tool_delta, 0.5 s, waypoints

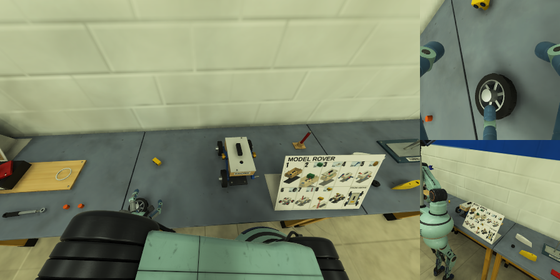R -292 667 176, -20 53 83, 34 83 -45, 113, tips 0 -65 147, 55 32 147, -56 32 147. Base. Camera 767, 0 78 62, 100 0 0

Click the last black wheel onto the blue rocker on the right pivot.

R442520499502491522501t500500500i500500500m500500500 B500500500
